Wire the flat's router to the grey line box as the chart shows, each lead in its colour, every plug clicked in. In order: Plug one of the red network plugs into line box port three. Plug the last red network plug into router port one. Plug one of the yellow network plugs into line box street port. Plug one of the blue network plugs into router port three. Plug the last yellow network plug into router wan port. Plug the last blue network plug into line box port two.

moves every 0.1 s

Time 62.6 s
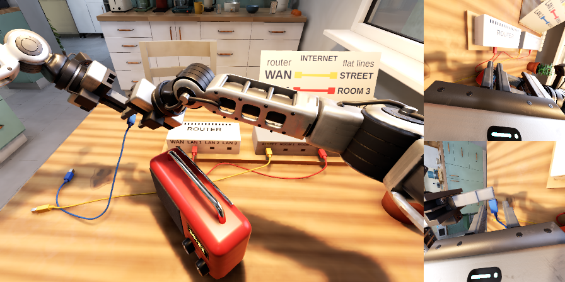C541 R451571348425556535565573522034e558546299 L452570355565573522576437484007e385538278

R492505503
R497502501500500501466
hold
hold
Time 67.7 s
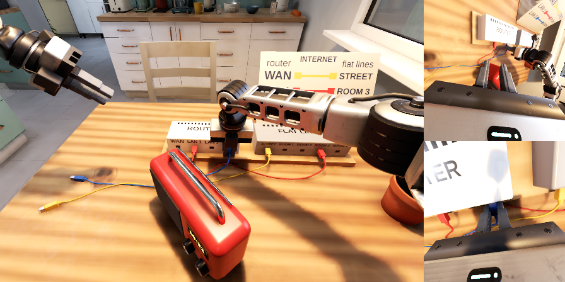C541 R513609358501599517600500496014e563543299 L440558351565573522576437484022e382534273

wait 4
R500498500
R500497500
hold
hold
L511511505503505506500
L522522511507511513500
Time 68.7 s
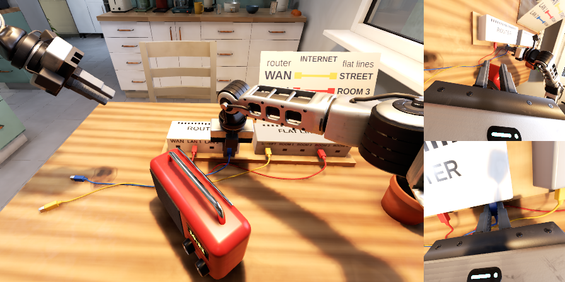C541 R513609358501599517600500497014e564543299 L442559352563575522578440481022e383534274

L529530514508515517500
L531532516508517519500
L533534517507519519500
L533533517506520519500e537498535
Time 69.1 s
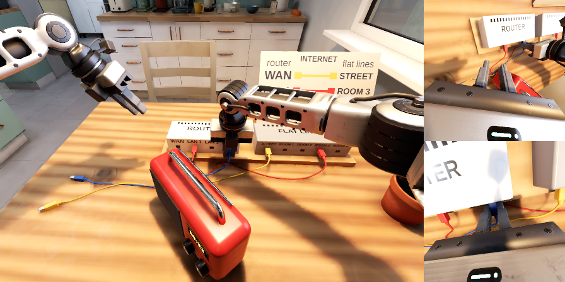C541 R513609358501599517600500497014e564543299 L455573359546587517582466454022e394536288

L532533516505521519500
L532532516504521518500
L529532514503518515500
L523531511502515512500
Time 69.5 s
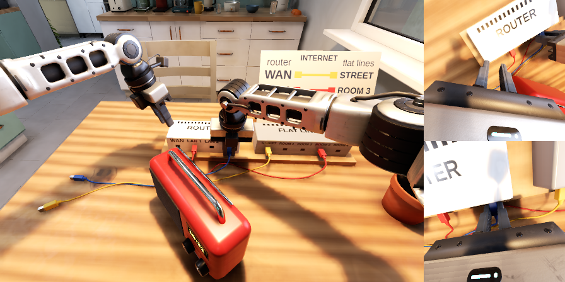C541 R513609358501599517600500497014e564542299 L469587366525596510570489429022e413536302

L512527507501509507500
L504523503
L500518500
L500513499
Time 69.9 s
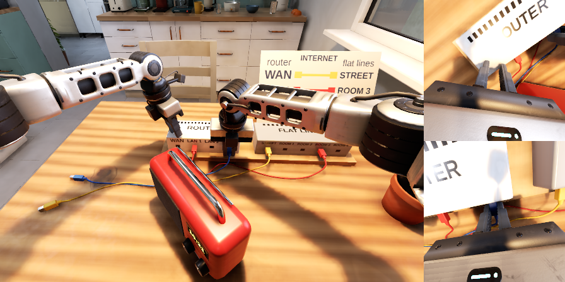C541 R513609358501599517600500497014e564542299 L472598368520598509564494423022e420540304

L500507499
hold
L500507499499500500500
hold
L500508499499500500500
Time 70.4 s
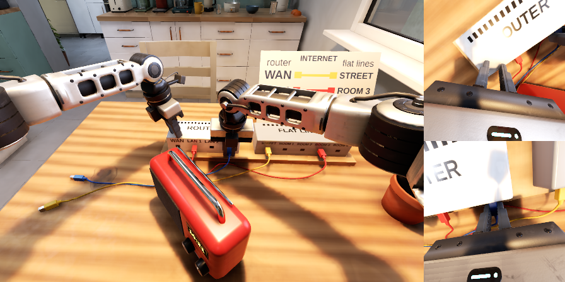C541 R513609359501599517600500497014e564543299 L472598369520598510564495423022e420540305

R500497501501501499500 L500509499
R500497502501502499500 L500510499
R500496504
R500496506
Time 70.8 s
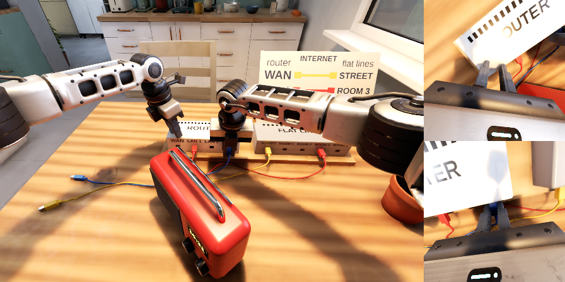C541 R513609359501599517600499495014e563543300 L472598369519598510564495423022e420540305

R500497509
R501497511
R501497511
hold
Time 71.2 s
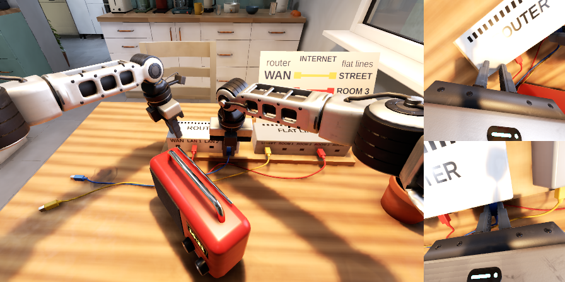C541 R513609359502599515600499495014e561543300 L472598369519598511564496423022e420540305

R501497508
R500497505
L500510499
hold
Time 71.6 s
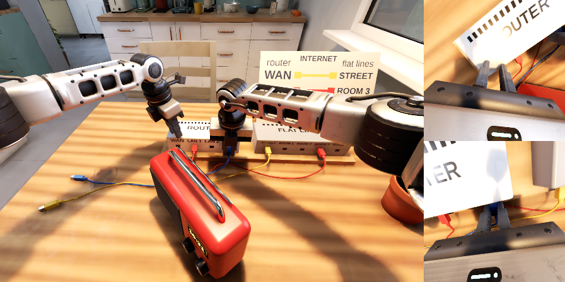C541 R513609359502599516600499495014e562543300 L472598369519598511564496423022e420540305

hold
R500497504
R500498502504499500500 L500511499
R500499500505498500500 L500512499
R500500500
